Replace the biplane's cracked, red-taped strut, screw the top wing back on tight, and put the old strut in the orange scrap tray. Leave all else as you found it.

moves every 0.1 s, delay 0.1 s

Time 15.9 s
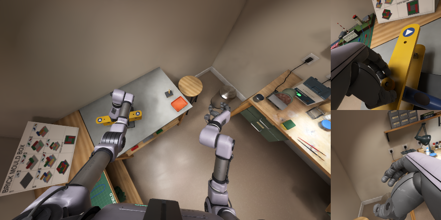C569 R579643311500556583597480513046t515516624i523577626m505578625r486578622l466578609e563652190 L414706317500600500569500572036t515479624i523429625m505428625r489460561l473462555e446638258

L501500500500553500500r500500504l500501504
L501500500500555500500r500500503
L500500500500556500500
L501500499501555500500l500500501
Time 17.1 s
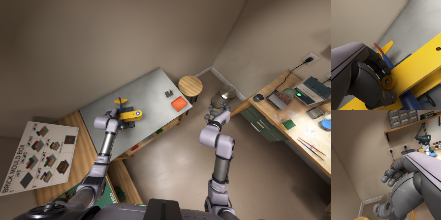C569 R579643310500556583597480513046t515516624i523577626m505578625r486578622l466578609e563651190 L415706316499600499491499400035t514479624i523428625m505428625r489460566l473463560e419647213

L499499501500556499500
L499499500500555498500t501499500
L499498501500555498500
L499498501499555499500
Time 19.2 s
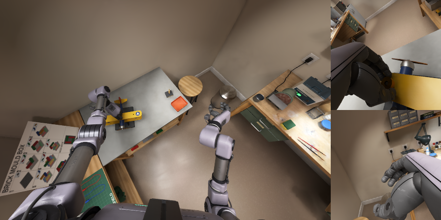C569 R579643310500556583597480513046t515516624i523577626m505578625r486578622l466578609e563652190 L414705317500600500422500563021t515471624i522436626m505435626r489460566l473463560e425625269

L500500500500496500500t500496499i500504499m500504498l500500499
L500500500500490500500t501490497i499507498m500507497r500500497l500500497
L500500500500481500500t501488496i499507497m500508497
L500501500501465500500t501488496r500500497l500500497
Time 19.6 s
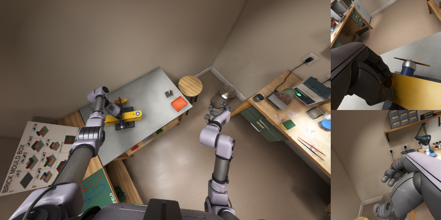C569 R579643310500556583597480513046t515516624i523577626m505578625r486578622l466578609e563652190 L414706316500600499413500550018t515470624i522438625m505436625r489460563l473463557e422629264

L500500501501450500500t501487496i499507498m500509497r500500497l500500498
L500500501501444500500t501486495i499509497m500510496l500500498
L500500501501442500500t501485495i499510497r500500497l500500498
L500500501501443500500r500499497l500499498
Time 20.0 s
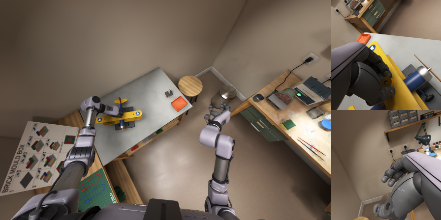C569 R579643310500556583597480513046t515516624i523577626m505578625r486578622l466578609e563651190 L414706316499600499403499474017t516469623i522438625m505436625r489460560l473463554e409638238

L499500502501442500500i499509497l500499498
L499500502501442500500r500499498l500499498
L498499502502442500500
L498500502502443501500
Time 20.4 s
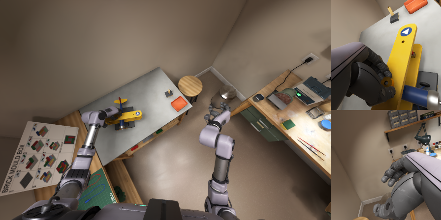C569 R579642310500556583597480513046t515516624i523577626m505578625r486578622l466578609e563651190 L415706317500600499457499410017t516470623i522438625m505436625r488459557l473461552e411643217

L498500501501443501500r500499499l500499499
L498499501500443501500
L498500501500443501500
L498500501500443502500
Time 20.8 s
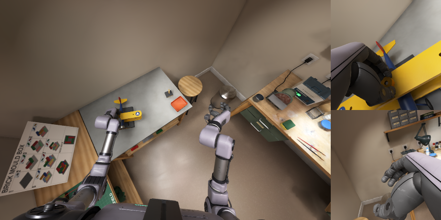C569 R579642311500556583597480513046t515516624i523577626m505578625r486578622l466578609e563651190 L415706317501600499539499408017t516470623i522438625m505437625r488458556l472460551e430650214

L498499501500441502500
L498499501500442501500
L498499501500442501500
L497499501499443501500
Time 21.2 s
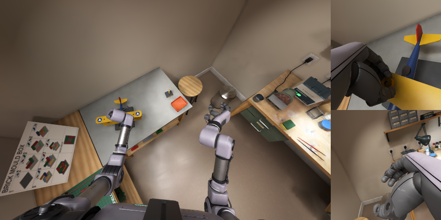C569 R579642310500556583597480513046t515516624i523577626m505578625r486578622l466578609e563652190 L415706318501600500596499471017t516470624i522438625m505437625r488458556l472460551e445650229

L498499501499444501500
L498499500500443501500
L498499500500445500500
L498499500500449500500
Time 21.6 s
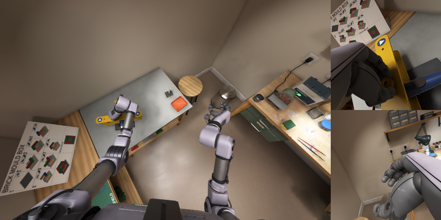C569 R579642310500556583597480513046t515516624i523577626m505578625r486578622l466578609e563652190 L414706318500600501586500552017t515470623i522439625m505437625r488458556l472460551e448642252

L498499500499455500500
L498499500500466499500
L498499500500476499500
L499499500500487500500
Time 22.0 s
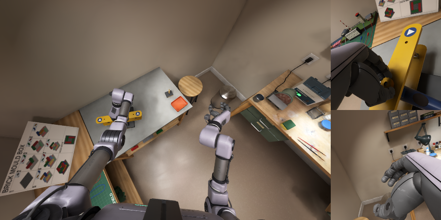C569 R579643310500556583597480513046t515516624i523577626m505578625r486578622l466578609e563652190 L413705317500600500547500588017t514470623i522439625m505437625r488458556l472460551e444632265

Lt502486496i500505499m500507497r500499499l500499500
Lt502489497i500503499m500506497
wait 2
Li500504499m500507498
L498499501
hold
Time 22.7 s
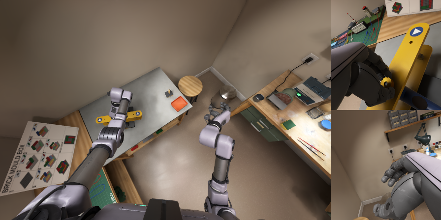C569 R579643310500556583597480513046t515516624i523577626m505578625r486578622l466578609e563652190 L413705318500600500544500590017t515470624i522439625m505436625r488457555l472460551e444631267

Lt503488497i500505499
Lt503486496i500506498m500508496
Lt503484495m500509496
Li500507498m500510496
Lt501492498i500503499m500505498
Lt500501500i500499500m500500501
L499499500500501500500m500499500
L500499500500502500500i500499500m500499500
L501500499500506500500t500501500i500499500m500499499
L501500499500512500500i500498500
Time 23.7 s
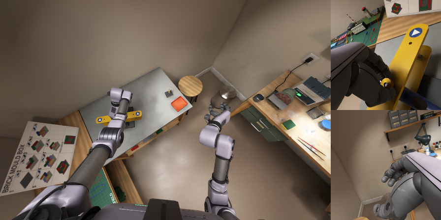C569 R579643311500556583597480513046t515516624i523577626m505578625r486578622l466578609e563651190 L413705318500600500546500589020t515472624i522438625m505434626r488457555l472460551e444632265

L501501499500525499500t500505500i500495500m500495500r500500501
L501501500500542499500t500507500i501492500m500494500r500502505l500502504
L502501499500552500500i501493500r500503506l500501504
L502501499501556501500t500502500r500503507l500501504
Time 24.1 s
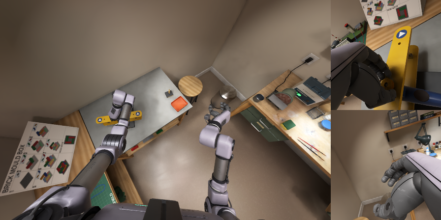C569 R579643311500556583597480513046t515516624i523577626m505578625r486578622l466578609e563652190 L413705318501600500581500558032t515478624i522431625m505429625r488458559l473461553e447642251

L501501500501556500500r500501505l500501504
L500500500500557500500r500500504l500501504
L500499500501557501500l500501503
L501500499501557500500
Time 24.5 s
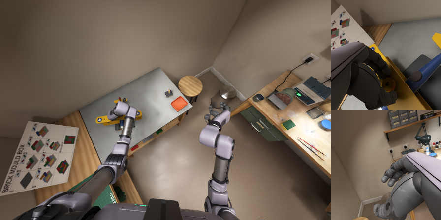C569 R579643311500556583597480513046t515516624i523577626m505578625r486578622l466578609e563652190 L414705318500600499598499478035t515479624i523429625m505428625r489460565l473462558e445650228

L501500499501556500500
L500500500501557499500
L500500500501556499500
L499499500501556499500
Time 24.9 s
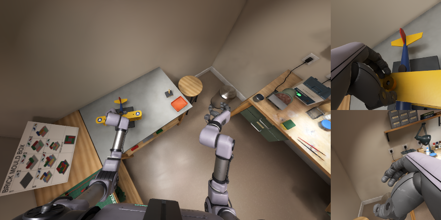C569 R579643310500556583597480513046t515516624i523577626m505578625r486578622l466578609e563651190 L414705317499600499548499413035t515478624i523429625m505428625r489460566l473462559e430650214

L500499500501556499500
L500499500500556499500
L499500499500556499500
L499500500500555498500
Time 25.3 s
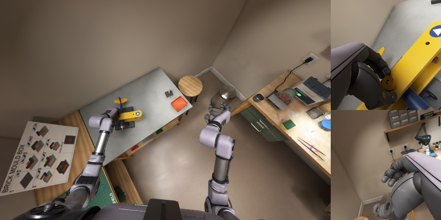C569 R579643310500556583597480513046t515516624i523577626m505578625r486578622l466578609e563652190 L414705317498600499468499405035t515478624i523429625m505428625r489460566l473462559e411644216

L499499500499556498500
L499498501499557498500
L500498501499557498500
L500498501499557498500
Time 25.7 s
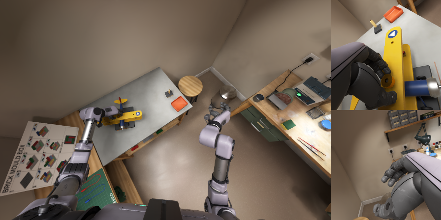C569 R579643310500556583597480513046t515516624i523577626m505578625r486578622l466578609e563652190 L414706316498600500408498461035t515478624i523429625m505428625r489460566l473462559e408638237

L500498501499556499500
L500499501499555500500
L501498501499551500500
L501497501498540500500
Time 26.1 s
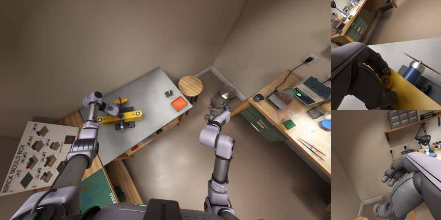C569 R579642311500555583597480513046t515516624i523577626m505578625r486578622l466578609e563651190 L413706317500600501409499541035t515478624i523429625m505428625r489460566l473462559e421629262

L501498499498527500500
L501498500499513500500
hold
hold
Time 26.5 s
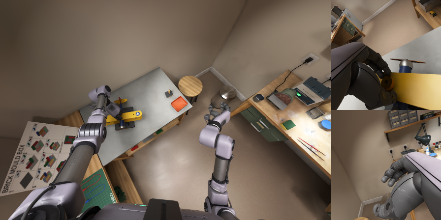C569 R579643310500556583597480513046t515516624i523577626m505578625r486578622l466578609e563652190 L413705317500600500428500569035t515478624i523429625m505428625r489460566l473462559e426624270

L501500500
hold
hold
L501501500
hold
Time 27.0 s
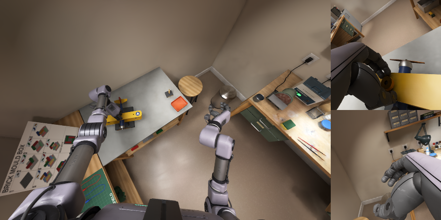C569 R579643310500556583597480513046t515516624i523577626m505578625r486578622l466578609e563652190 L413705317500600500427500569035t515478624i523429625m505428625r489460566l473462559e427624270

hold
L500500500
hold
Lm500501500
L500500499500499500500t500496500i500504500m500505500
Lt500493500i499507500m500508500
L500500500500499500500t500490500i499510500m500510500
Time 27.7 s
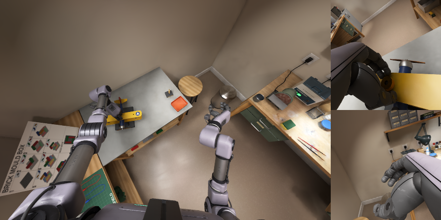C569 R579643310500556583597480513046t515516624i523577626m505578625r486578622l466578609e563652190 L414705316500600500427500568030t515476624i522431625m505431625r489460566l473462559e426625270

L500500501t500491500i500504500m500505500
L500500500500499500500t500503501m500499500
L500500500500497500500t500496499i500502499m500504498
L501500500500490500500t501488496i499506498m500508496r500500497l500500498
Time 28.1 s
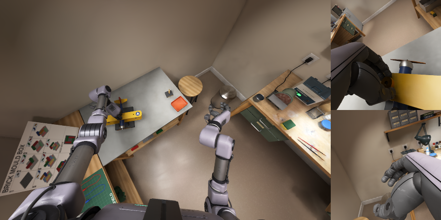C569 R579643310500556583597480513046t515516624i523577626m505578625r486578622l466578609e563652190 L414705316500600500426500567023t515473625i522436625m505434626r489460566l473462559e426625269

L500500500500480500500t502481494i499509498m500511496
L500501500500464500500i499508498m500509497r500500497l500500497
L500501500501449500500t502482494i499509497m500510496r500500497
L500500500501442500500l500500498
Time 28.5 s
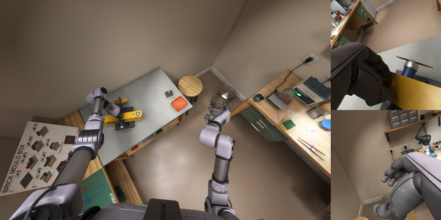C569 R579643310500556583597480513046t515516624i523577626m505578625r486578622l466578609e563651190 L414706316499600500405499533018t515470624i522437625m505436625r489460562l473462556e416633254

L500500500501441500500m500511496r500500497l500500498
L500500501501441499500r500499497l500500498
L500500501501441499500
L500500501501442500500r500499498l500499498
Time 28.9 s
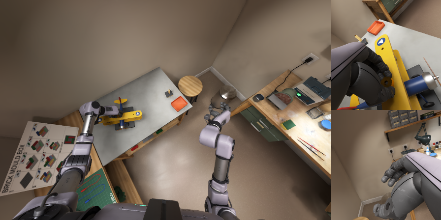C569 R579643310500556583597480513046t515516624i523577626m505578625r486578622l466578609e563652190 L415705316500600499414499449018t515470624i522438625m505436625r488459558l473462554e407640227

L499500501501441501500
L499500501501443501500
L499500501501442501500r500499499l500499499
L498500501501441501500
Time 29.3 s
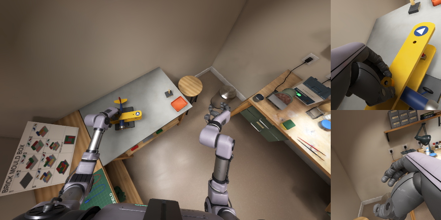C569 R579642310500556583597480513046t515516624i523577626m505578625r486578622l466578609e563651190 L415705317501600499484499401018t515470624i522437625m505436625r488458557l473461552e419647213

L498500501500441502500
L498500501500442502500
L498500501500442501500
L498500501500441501500
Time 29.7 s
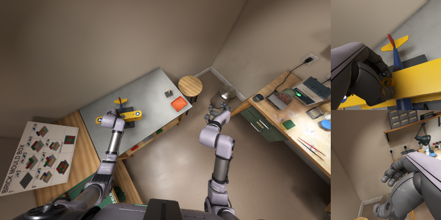C569 R579642311500556583597480513046t515516624i523577626m505578625r486578622l466578609e563652190 L415705317501600500565499424017t516470624i522438624m505437625r488457556l472461552e439651219

L498500501500441501500
L498500500499442501500
L498500500499441501500
L498500500499441500500
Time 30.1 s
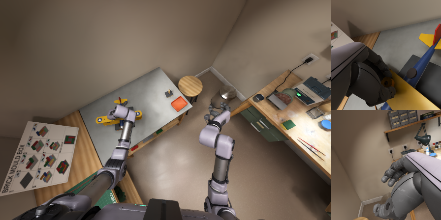C569 R579642311500555583597480513046t515516624i523577626m505578625r486578622l466578609e563652190 L414705318501600500600499500017t515470624i522438624m505437625r488457556l472461552e448647239

L498500500500443500500
L498499500500449500500
L498499499499455500500
L498499499499465500500
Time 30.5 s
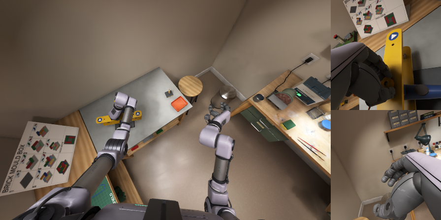C569 R579643310500556583597480513046t515516624i523577626m505578625r486578622l466578609e563652190 L414705318500600500569500572017t515470624i522439624m505437625r488457556l472461552e446636260

L498499500500474500500t501485496i500505499m500508497l500499499
L499500500500486499500t501483495i500506499m500509497
Lt502482494m500510496
Lt502485496i500505499m500509497
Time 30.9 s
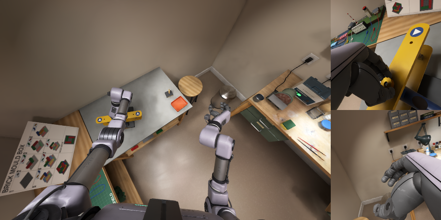C569 R579642311500556583597480513046t515516624i523577626m505578625r486578622l466578609e563651190 L413705317500600500543500590017t513470624i522439625m505436625r488457556l472460551e444631267

Lt502488497i500503499m500507497r500499499
hold
Lt503487497
hold
L499500500
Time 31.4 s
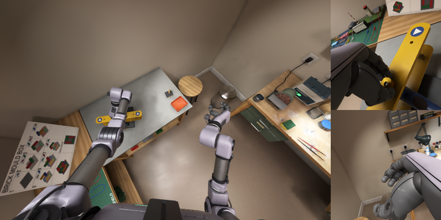C569 R579643310500556583597480513046t515516624i523577626m505578625r486578622l466578609e563651190 L413705317500600500543500590018t514470624i522439625m505436625r488456555l472460551e444631267

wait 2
Lt501494499i500502500m500504499
L500500500500501501500t499500500i500499500m500501500
Lt500501500m500499500
L501500500500503500500i500499500
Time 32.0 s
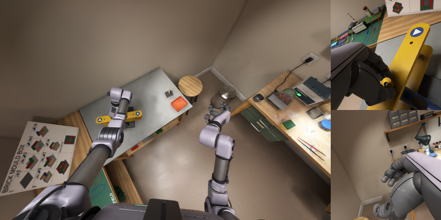C569 R579643310500556583597480513046t515516624i523577626m505578625r486578622l466578609e563652190 L413705317499600500544501590020t514472624i522438625m505435626r488456555l472460551e444631266

L501500499500509500500t500501500i500499500m500499500
L501500499500518500500i500498500m500499500
L501501500500534499500t500505500i501495500m500495500r500500501
L501501500500550499500t500507499i501492500m500494499r500502504l500501504
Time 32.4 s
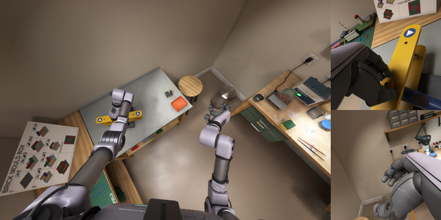C569 R579642311500556583597480513046t515516624i523577626m505578625r486578622l466578609e563652190 L414705318500600500568500573025t514474624i522435625m505433626r488456556l472460551e446637259

L502501499501556500500t501505500m500495500r500503506
L502500499501559501500t501502500r500503507l500501504
L501500500501558501500t500499500m500499500r500501505l500501504
L500500500500558500500t500499500r500500504l500501504
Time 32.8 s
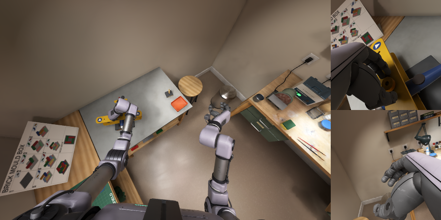C569 R579643310500556583597480513046t515516624i523577626m505578625r486578622l466578609e563651190 L414705317500600499600500497035t515479624i523429625m505428625r489460563l473461556e447648236

L500500500501558500500l500501503
L500500500501558500500r500500502l500501502
L501500499501559500500
L501499499501558499500
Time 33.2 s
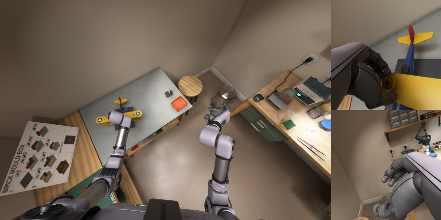C569 R579643310500556583597480513046t515516624i523577626m505578625r486578622l466578609e563651190 L414705317499600499562499422035t515478624i523429625m505428625r489460566l473462559e437651217

L500499499501558499500
L500499500501558499500
L499499500500557499500
L499500500500557498500
